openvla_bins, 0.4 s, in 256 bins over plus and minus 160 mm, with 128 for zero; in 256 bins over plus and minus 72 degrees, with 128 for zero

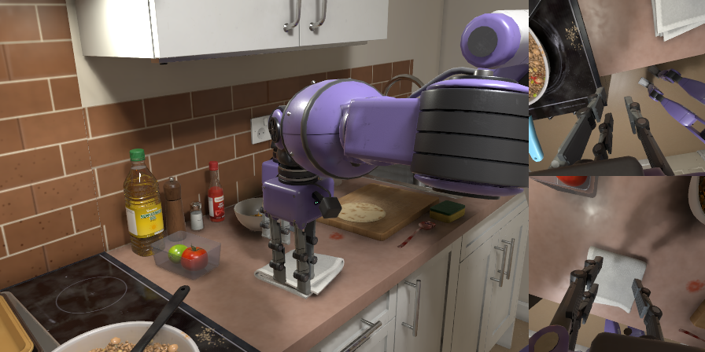R 50 123 1110, -1 96 27, 62 -21 76, 61. L 60 161 793, 4 95 30, 71 -24 66, 30. Camera 562, -4 -95 -30

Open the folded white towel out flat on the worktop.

193 135 128 123 128 132 121 128 128 128 128 128 128 59
